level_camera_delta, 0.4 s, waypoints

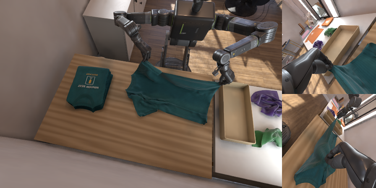R 17 834 642, -9 97 -24, 93 -1 -38, 0, tips 14 44 124, 22 49 125, 8 54 128, -13 47 122, -28 49 109. L 530 871 456, 0 100 0, -82 0 57, 0, tips 12 -46 124, 21 -47 125, 2 -51 126, -12 -47 122, -27 -49 109. Base. Camera 1070, -1 92 40, 100 1 0

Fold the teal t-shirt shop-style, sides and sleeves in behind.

R502519514t506534481i497479489m497485492r500500500l500500500 L506512514500500500500t508465481i498520490m503511494r500500500l500500500 B500500500
